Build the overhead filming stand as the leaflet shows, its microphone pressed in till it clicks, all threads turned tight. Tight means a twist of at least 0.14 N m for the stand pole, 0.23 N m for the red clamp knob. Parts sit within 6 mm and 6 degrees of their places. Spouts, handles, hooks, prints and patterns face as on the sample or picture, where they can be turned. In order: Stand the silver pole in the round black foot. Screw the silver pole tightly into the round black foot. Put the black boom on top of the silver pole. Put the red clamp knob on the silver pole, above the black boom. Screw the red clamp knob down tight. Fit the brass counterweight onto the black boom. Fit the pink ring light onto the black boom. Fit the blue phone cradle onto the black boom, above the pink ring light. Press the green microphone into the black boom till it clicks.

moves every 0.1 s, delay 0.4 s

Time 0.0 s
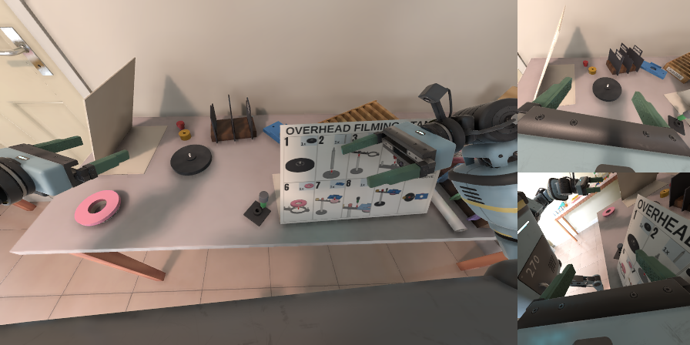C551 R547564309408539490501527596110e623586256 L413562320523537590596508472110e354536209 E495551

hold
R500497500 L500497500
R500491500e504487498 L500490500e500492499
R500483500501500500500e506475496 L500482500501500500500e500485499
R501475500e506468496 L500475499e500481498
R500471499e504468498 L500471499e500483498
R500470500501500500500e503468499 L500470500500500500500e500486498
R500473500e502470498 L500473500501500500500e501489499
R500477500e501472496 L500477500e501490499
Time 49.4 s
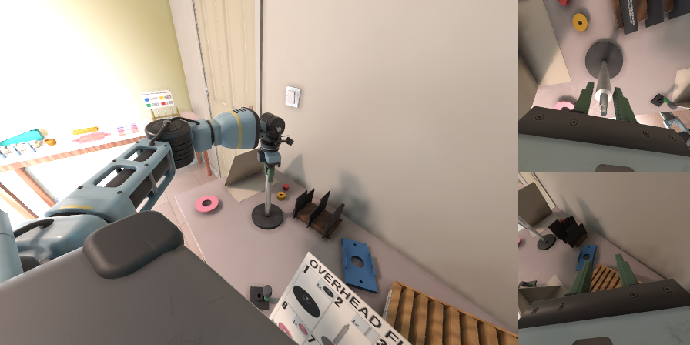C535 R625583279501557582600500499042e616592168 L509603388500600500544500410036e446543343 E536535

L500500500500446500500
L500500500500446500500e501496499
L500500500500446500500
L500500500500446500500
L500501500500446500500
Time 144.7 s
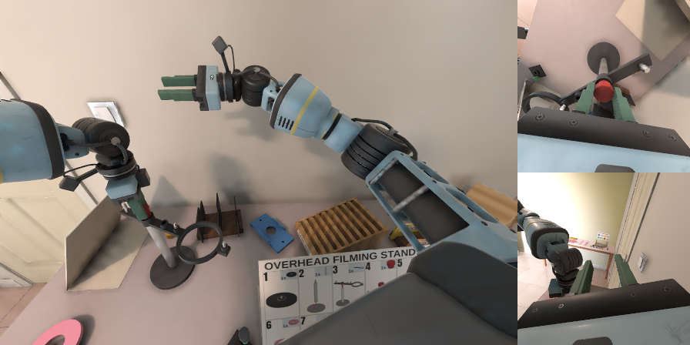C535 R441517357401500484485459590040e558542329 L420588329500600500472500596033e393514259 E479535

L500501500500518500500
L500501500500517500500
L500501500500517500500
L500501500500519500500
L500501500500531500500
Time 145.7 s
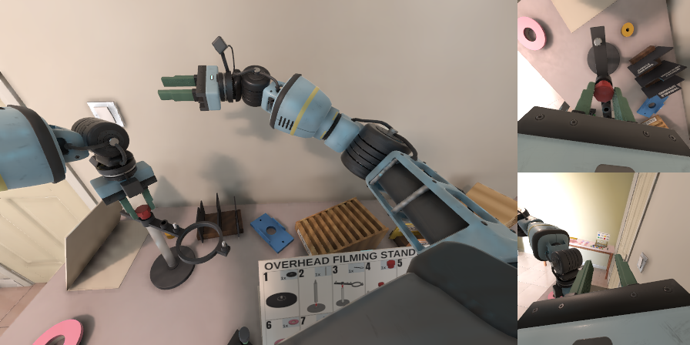C535 R441517358401500484485459590040e558542329 L420588329500600500576500565033e390521259 E479535

L500501499500552500500
L500501500500551500500e498504500
L500501500500551500500
L500501500500552500500
L499501499500552500500
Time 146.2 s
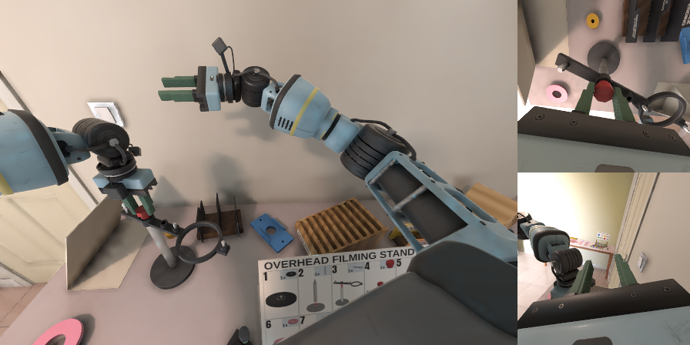C535 R441517358401500484485459590040e558542329 L420588329500600500597500475033e388525260 E479535

L499501499500551500500
L499501500500551500500
L499501500500552500500e499503500
L499501500500552500500
L499501500500552500500
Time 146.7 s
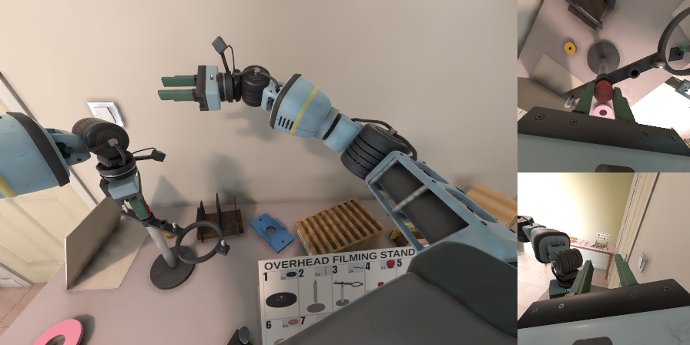C535 R441517358401500484485459590040e558542329 L421588329501600500536500407033e387528260 E479535

L499501500500552500500
L499501500500552500500
L499501500500552500500
L500501500500551500500e499502499
L500501500500551500500
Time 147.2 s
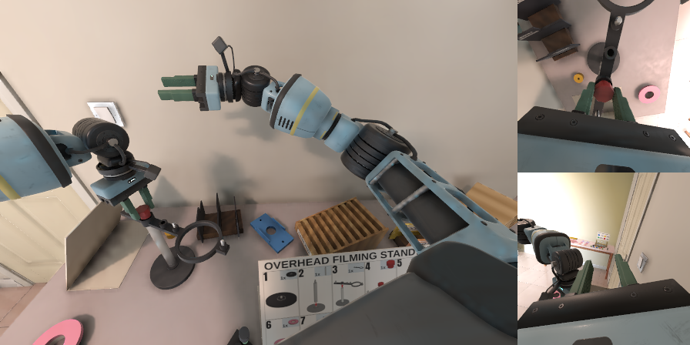C535 R441517358401500484485459590040e558542329 L421588329500600500445500417033e386531260 E479535

L500500500500496500500
hold
hold
hold
hold
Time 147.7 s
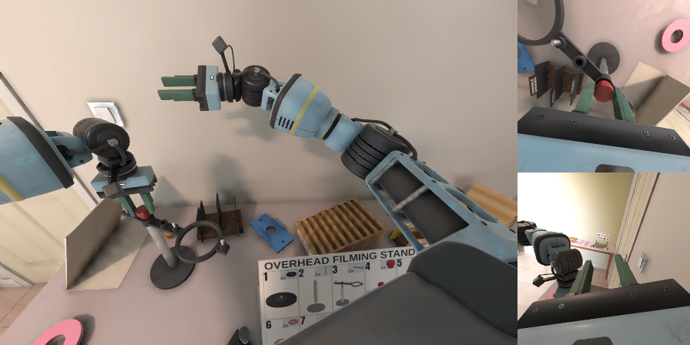C535 R441517358401500484485459590040e558542329 L420588329500600500402500478033e386532260 E479535

L500500500500514500500
L500500500500527500500
L500500500500533500500
L500500500500532500500
L500500500500498500500
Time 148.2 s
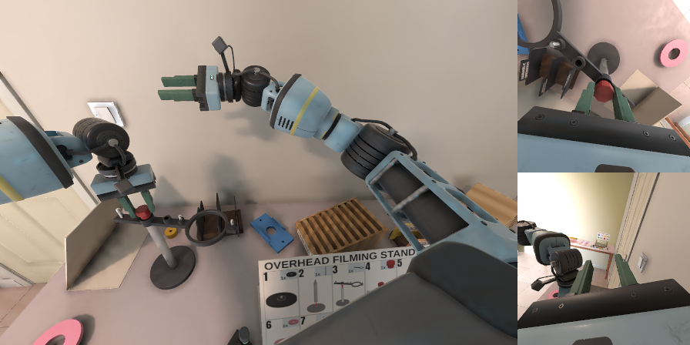C535 R441517358401500484485459590040e558542329 L421588329500600500407500463033e386532260 E479535

hold
hold
hold
hold
L500501500500506500500
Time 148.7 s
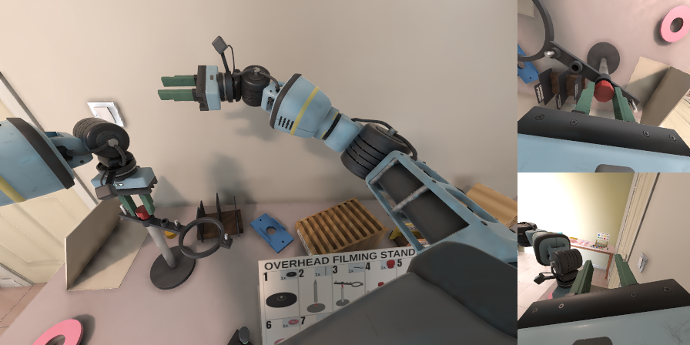C535 R441517358401500484485459590040e558542329 L421588329500600500401500484033e386534260 E479535

L500502500500513500500
L500503500500516500500
L500503500500516500500
L500503500500518500500
L500503500500519500500
L500502499499514500500
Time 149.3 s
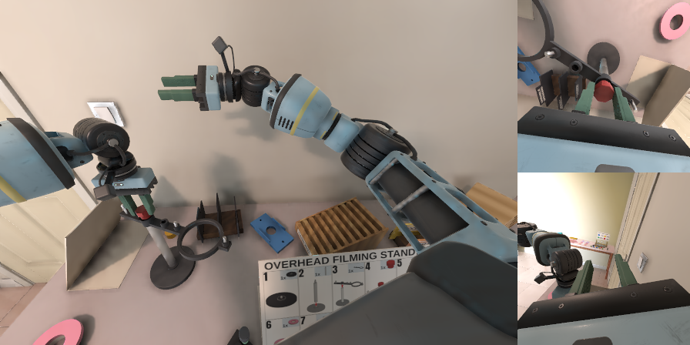C535 R441517358401500484485459590040e558542329 L420588329500600500400500498033e386534260 E479535

hold
hold
L500501500500502500511
L500500500500499500500
hold
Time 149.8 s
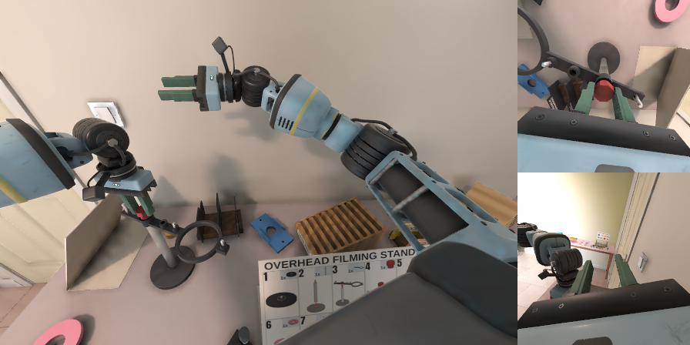C535 R441517358401500484485459590040e558542329 L420588329500600500401500516033e386535260 E479535

hold
hold
hold
hold
L500491500500502500500
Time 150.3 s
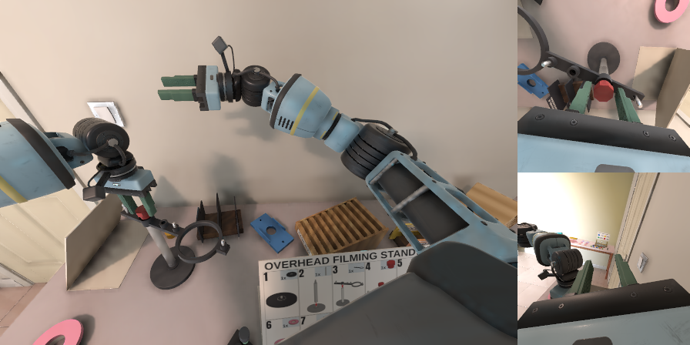C535 R441517357401500484485459590040e558542329 L420588329500600500401500515044e386535260 E479535

L500482500500501500500
L501475499500481500500e503484498
L501476496500458500520e502481497
L503478491500448500500
L504484485500448500500
L506488479500449500500e493481485
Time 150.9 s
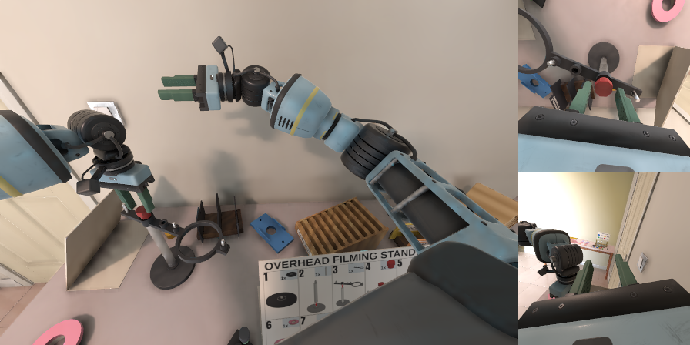C535 R441517358401500484485459590040e558542329 L421582329500600500400500506044e386531260 E479535

L508492474500449500500e492481483
L509495468500450500500e489485481
L511499463500451500500e488488480
L511499460500452500500e488488478
L512498458500452499500e489488477
